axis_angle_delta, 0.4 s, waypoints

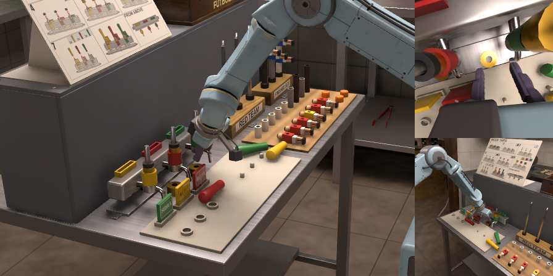R 713 -52 63, 42 -17 -89, -8 -99 15, 42. Base. Camera 8 1260 741, 42 -82 -39, -89 -44 -4

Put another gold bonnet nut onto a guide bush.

position: 0.9 0.5 -1.5; rotation: 0.76 0.40 -0.52 11.8
base: 0.0 0.0 0.0
